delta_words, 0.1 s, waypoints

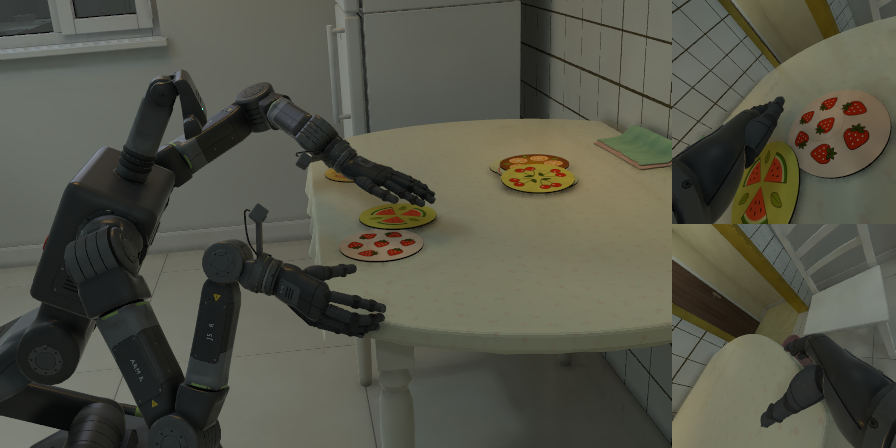R 3 533 1117, 89 24 38, 33 23 -92, 96, tips 15 -12 123, 21 106 124, 4 106 125, -13 107 122, -28 104 102. L 60 546 1471, 25 96 -12, -84 27 47, 28, tips 56 -104 74, 27 -141 100, 4 -152 103, -17 -145 98, -40 -123 85. Camera 1333, -3 35 94, 100 8 0

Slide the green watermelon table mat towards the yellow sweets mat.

R right 0 tipright 1 L right 28 down 2 away 28 tipnear 2 ccw 2 tipright 2t501500500i501498496m500499499r500499499
